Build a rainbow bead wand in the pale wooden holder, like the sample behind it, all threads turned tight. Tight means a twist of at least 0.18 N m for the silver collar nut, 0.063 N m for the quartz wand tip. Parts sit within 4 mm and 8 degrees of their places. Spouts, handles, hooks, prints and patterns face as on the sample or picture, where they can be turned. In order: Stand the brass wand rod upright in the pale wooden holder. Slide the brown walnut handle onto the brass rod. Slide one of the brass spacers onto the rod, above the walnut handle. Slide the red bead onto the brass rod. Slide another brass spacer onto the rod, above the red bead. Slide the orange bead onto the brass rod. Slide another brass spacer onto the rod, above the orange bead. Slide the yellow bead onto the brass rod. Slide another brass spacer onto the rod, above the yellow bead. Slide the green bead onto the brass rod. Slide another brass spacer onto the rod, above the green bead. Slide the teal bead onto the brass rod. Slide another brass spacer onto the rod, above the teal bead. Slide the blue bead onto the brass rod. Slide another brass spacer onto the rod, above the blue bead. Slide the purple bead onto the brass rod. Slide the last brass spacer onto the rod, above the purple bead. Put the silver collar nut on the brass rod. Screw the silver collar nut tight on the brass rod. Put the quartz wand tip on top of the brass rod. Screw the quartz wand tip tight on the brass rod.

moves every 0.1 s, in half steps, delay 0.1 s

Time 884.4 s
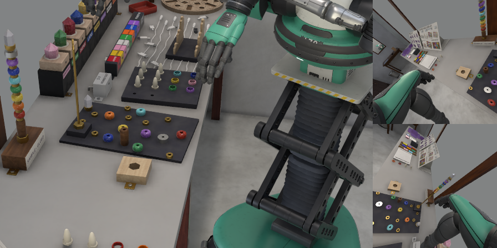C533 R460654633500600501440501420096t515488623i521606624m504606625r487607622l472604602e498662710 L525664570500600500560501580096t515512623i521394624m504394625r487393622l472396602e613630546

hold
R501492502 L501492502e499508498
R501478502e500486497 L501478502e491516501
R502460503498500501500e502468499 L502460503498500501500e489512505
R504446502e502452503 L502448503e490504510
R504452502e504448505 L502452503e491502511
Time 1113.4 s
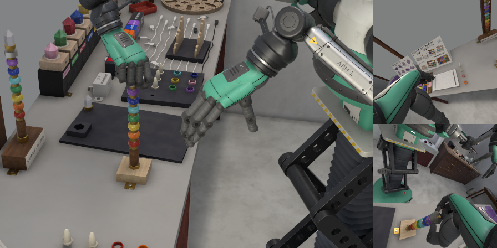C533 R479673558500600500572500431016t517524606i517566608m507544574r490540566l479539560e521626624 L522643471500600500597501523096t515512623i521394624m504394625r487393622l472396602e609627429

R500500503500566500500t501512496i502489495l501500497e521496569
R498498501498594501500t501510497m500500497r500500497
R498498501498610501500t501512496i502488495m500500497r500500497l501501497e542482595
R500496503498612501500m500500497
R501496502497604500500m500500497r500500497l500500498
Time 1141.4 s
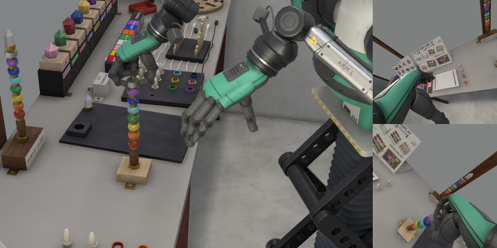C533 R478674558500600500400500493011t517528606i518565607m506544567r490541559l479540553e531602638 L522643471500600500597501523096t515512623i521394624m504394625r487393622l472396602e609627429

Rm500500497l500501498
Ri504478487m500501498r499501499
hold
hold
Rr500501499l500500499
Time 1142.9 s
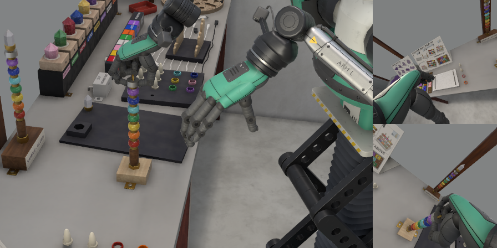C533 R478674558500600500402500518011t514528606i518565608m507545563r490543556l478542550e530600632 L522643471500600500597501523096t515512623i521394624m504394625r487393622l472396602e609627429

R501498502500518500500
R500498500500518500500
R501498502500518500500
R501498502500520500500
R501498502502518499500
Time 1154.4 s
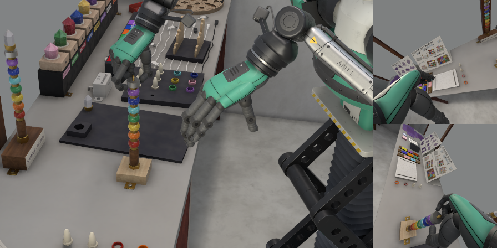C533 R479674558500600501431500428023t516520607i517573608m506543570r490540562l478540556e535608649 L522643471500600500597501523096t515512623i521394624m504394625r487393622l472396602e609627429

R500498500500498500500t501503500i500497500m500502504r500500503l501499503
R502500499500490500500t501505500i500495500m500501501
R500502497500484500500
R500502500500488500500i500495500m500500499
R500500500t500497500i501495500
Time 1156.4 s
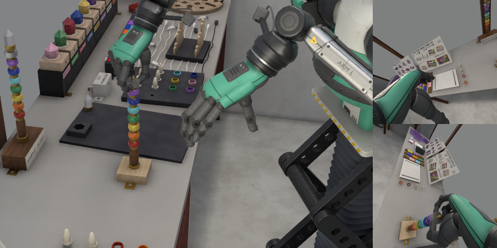C533 R479674558500600500437500423011t518528607i522564608m506544564r490541557l479541552e535609649 L522643471500600500597501523096t515512623i521394624m504394625r487393622l472396602e609627429

R500498500t501511495
Rt501513494i503485492r500501499
R500498500500504500500t501517492i503482490
R500498500500512500500t502519490i504480488
R500498500500518500500t502518491i500481489r500501500
R500498500500518500500t503514494i495486492r500501499e501486494
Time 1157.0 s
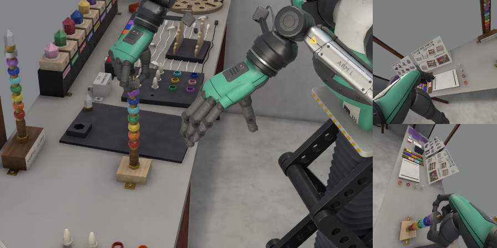C533 R479674558500600500434500425010t517528606i526562607m506545562r490542556l478542551e535609649 L522643471500600500597501523096t515512623i521394624m504394625r487393622l472396602e609627429

R502498499500518500500t503512495i500487493
R500498500500518500500t502514493i502485492
R500498500500518500500t502517491i502483490
R498498501500520500500t503519490i504481488
R498498501501520502500t503521489i504479487
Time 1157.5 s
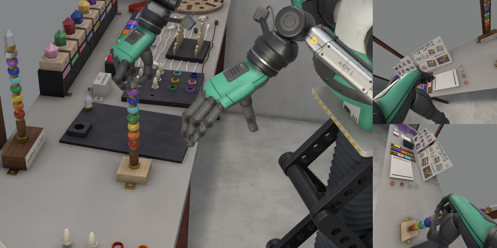C533 R479674557501600500422501438011t518528607i519563608m506545562r490543555l478542551e535606647 L522643471500600500597501523096t515512623i521394624m504394625r487393622l472396602e609627429

R500498500501518502500t502519490i502482488
R501498502500518500500t502522489i503479487
R501498502500518500500t503523488
R498498501501518502500t502523488e497490490
R498500501501520502500
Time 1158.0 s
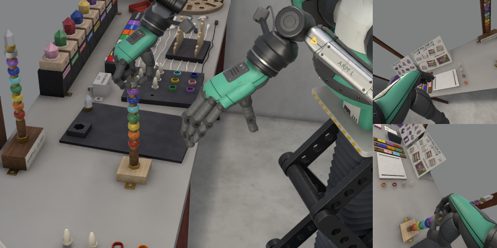C533 R479673557501600500414501449009t518529607i518561608m506546561r490543555l478542551e534605646 L522643471500600500597501523096t515512623i521394624m504394625r487393622l472396602e609627429

R501500502500518500500
R501500502498512501500
R500496500498506501500t501516492i503487493
R500498500500506500500t501515492r500500501
R500498500500506500500t498494503i499503504m500499512r500497511l501497509
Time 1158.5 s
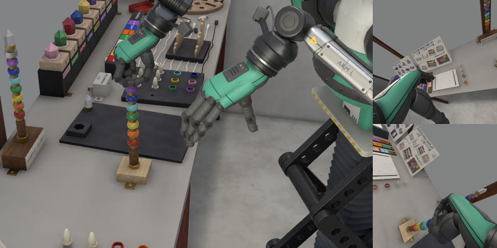C533 R479674558500600500408500460000t520540603i520551604m506545562r490543555l478542551e534604644 L522643471500600500597501523096t515512623i521394624m504394625r487393622l472396602e609627429

R500500500500506500500t498499502i500500503
R500500500500508500500t499501502
Rt499502501
Rt500504500
Rt501506496i501494496r500500499l500501499
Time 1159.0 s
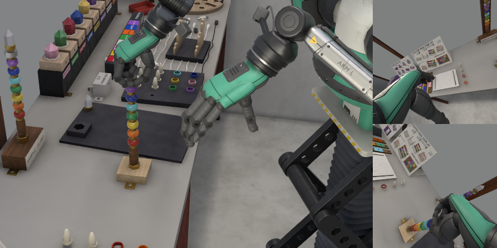C533 R479673558500600500406500466000t518540607i519552608m506544574r490540566l479539560e533603643 L522643471500600500597501523096t515512623i521394624m504394625r487393622l472396602e609627429

R500494500t500502498i500498497
R500484500t500491500i499509500r500500499l500501500
R500476500t499482501i497520501r500500501l500500501
R501472502t499482501i497520501
R501470504t499488501
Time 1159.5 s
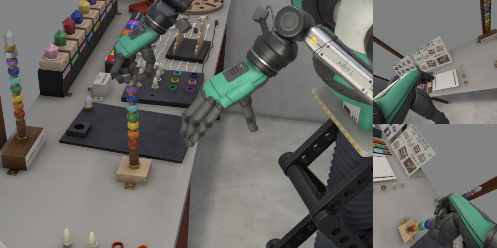C533 R479670558500600500406500466011t517528607i518565608m506544574r490540566l479539559e534603644 L522643471500600500597501523096t515512623i521394624m504394625r487393622l472396602e609627429

R498470507t499495499
R495478514
R493486518
R495494516
hold
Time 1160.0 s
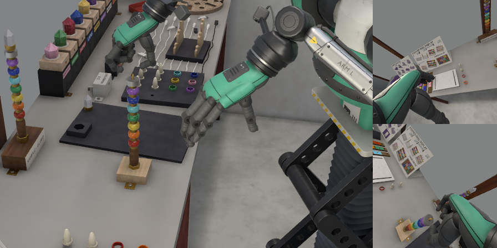C533 R477664560500600500406500466023t516520606i516573608m506544574r490540566l479539560e536602646 L522643471500600500597501523096t515512623i521394624m504394625r487393622l472396602e609627429

Rt500500501
R500500500
hold
hold
hold
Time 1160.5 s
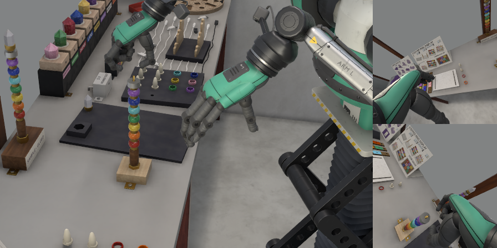C533 R477664561500600500406500466023t516520607i516573608m506544574r490540566l479539560e536602647 L522643471500600500597501523096t515512623i521394624m504394625r487393622l472396602e609627429

hold
hold
hold
hold
hold
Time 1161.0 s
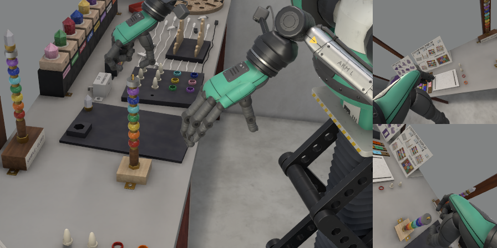C533 R477664561500600500406500466023t516520607i516573608m506544574r490540566l479539560e536602647 L522643471500600500597501523096t515512623i521394624m504394625r487393622l472396602e609627429

hold
hold
hold
hold
hold
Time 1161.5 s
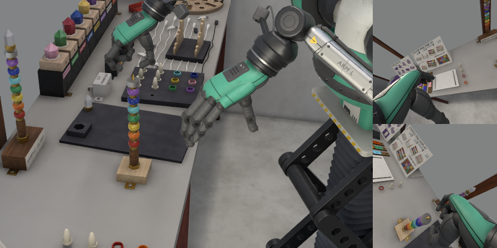C533 R477664561500600500406500466023t516520607i516573608m506544574r490540566l479539560e536602647 L522643471500600500597501523096t515512623i521394624m504394625r487393622l472396602e609627429

hold
R495508511500502500500
R489520525500506500500
R475540548500510500500e507514520
R467554564500514500500e509522526
R463562574500516500500
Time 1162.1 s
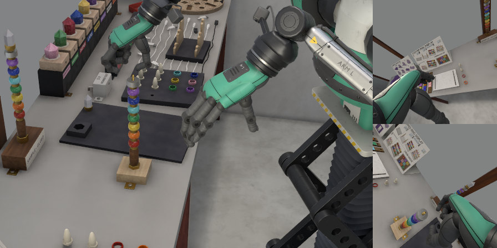C533 R473672569500600500404500472023t516520607i516573608m506544574r490540566l479539560e537605650 L522642471499600500597501523096t515512623i521394624m504394625r487393622l472396602e609627429

R462566577500516500500e509546533
R459564580498516501500e508546529
R462566580500518500500
R461564578501518502500e506538518
R461564578501518502500e506544518
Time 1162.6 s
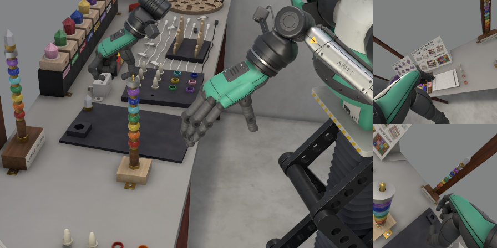C533 R462689590500600500401500487023t516520607i516573608m506544574r490540566l479539560e539616657 L522643471500600500597501523096t515512623i521394624m504394625r487393622l472396602e609627429

R461564578500516500500e504540512 Le496506501
R461566578500516500500e502528506
R460562577500516503500
R462566577501518502500
R462566577500518500500
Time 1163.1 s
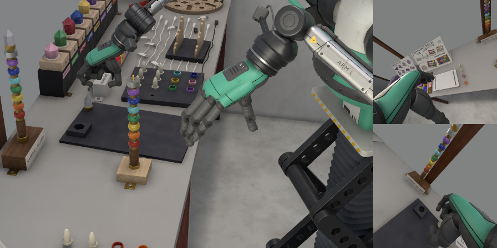C533 R453704608500600500400500500023t516520607i516573608m506544574r490540566l479539560e539622658 L522642471499600500597501523096t515512623i521394624m504394625r487393622l472396602e609627429

R461564576500516500500
R461560576501514502500e489538488
R466556572501512502500
R474542556500508503500
R482526536
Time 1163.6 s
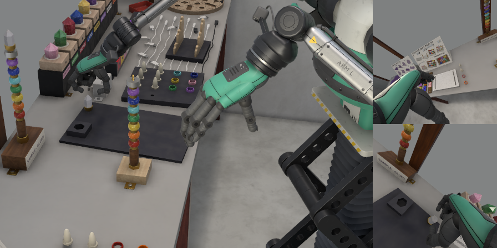C533 R443720627501600500401501513023t516520607i516573608m506544574r490540566l479539560e536631655 L522643471500600500597501523096t515512623i521394624m504394625r487393622l472396602e609627429

R490510517
R496502505
hold
hold
R500500500
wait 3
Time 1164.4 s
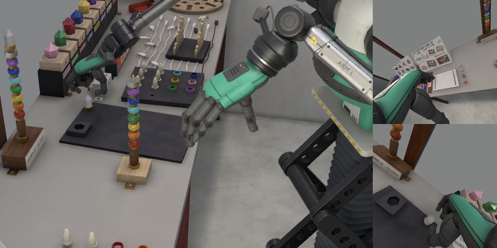C533 R441723630499600500401500513023t516520607i516573608m506544574r490540566l479539560e535634654 L522643471500600500597501523096t515512623i521394624m504394625r487393622l472396602e609627429

R500508500502504499500t501505500i501495500
R500520500502508499500
R499528498i501495500
R500530500t500502500i500495500
R500524500i500495500
R501518502t500502500i500495500
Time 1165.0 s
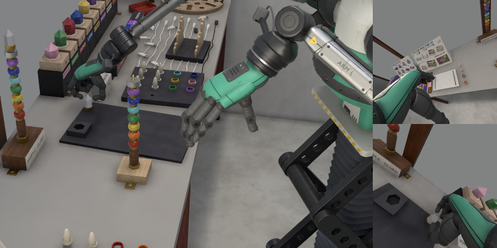C533 R441728630500600500401500517015t517525607i517567608m506544574r490540566l479539560e534636651 L522643471500600500597501523096t515512623i521394624m504394625r487393622l472396602e609627429

Rt501503500i501495500
R500504500t501504500i501495500
Rt500504500i500499500
Rt500501499i500499499
Rt500501498i500497498r500500499l500500499
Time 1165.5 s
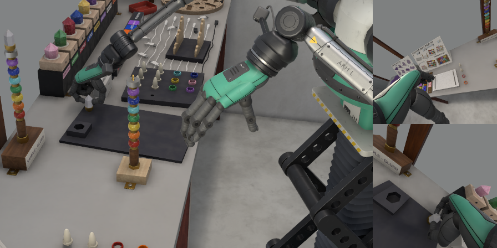C533 R441730630500600500401500517008t517529607i518561608m506544574r490540566l479539560e533637651 L522643471500600500597501523096t515512623i521394624m504394625r487393622l472396602e609627429

R500498500t500503498i501494498m500500497r500500497l500500497
R500484500t500505498i501493498l501500497
R500466497500498500500m500500497r500500497
R507444482500486500500t501506497i502492496m500500497r500500497l501501498e514468522
R514430465500474500500m500500497l501500498e517462527
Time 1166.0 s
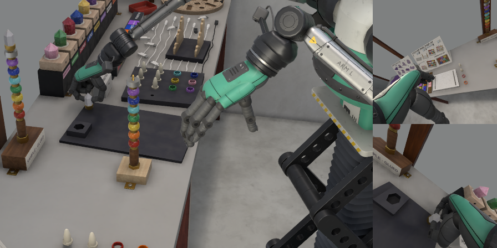C533 R441727630500600500401500517007t517530607i518560608m506544571r490540563l479539557e534636652 L522643471500600500597500523096t515512623i521394624m504394625r487393622l472396602e609627429

R521426447500466500500i501492496m500500497r500500497l500500498e520464527
R526430437499464498500t500505497m500500497l500500498e519470523
R528434430499464498500m500500497r500501497l500500498e515472517
R528434430500464500500
R527432428500462500500m500500497r500501498l500501498
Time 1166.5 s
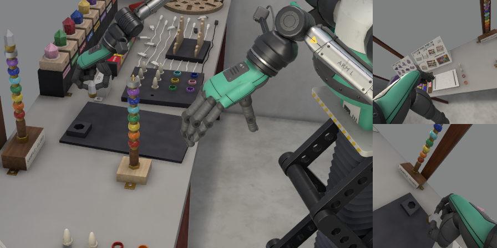C533 R447708615500600500401500485007t518531607i518561609m506544566r490540559l479540553e539626659 L522642471500600500597501523096t515512623i521394624m504394625r487393622l472396602e609627429

R526434431500462500500
R528434430499464498500
R528434430499464498500m500501499r499501499l500501499
R526432431500464500500
R526434431500464500500e494478492
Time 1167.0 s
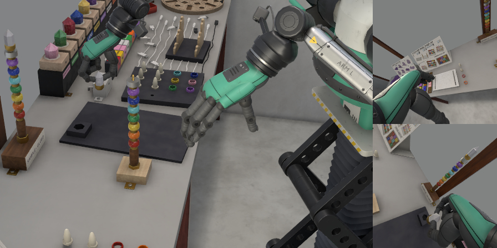C533 R454691597500600500411500454007t518531607i518561609m506545563r490542557l478541551e540622659 L522643471500600500597500523096t515512623i521394624m504394625r487393622l472396602e609627429

R528432430499464498500r500502499e489478488
R528434430499464498500e487480482
R528436430500464500500e485482479
R525432429500462500500
R526434431500464500500
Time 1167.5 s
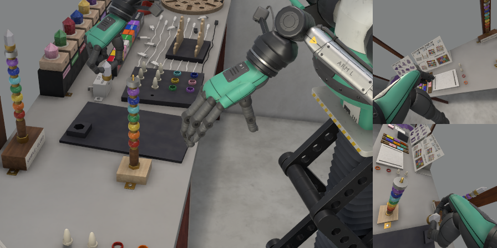C533 R461676581500600500428500430007t518531607i518561609m506545563r490543556l478542551e538618656 L522642471500600500597501523096t515512623i521394624m504394625r487393622l472396602e609627429

R529434432499464498500
R536442434499470498500
R541452440500476500500
R540466456500486500500e497482490
R532482472e502482496
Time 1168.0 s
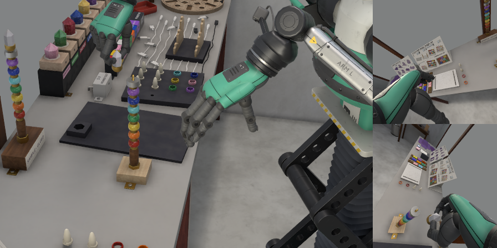C533 R470660564500600500451500413007t518531607i518561609m506545563r490543556l478542551e534614650 L522643471500600500597501523096t515512623i521394624m504394625r487393622l472396602e609627429

R519494489e502490499
R508498497e501500502
hold
hold
R500498500
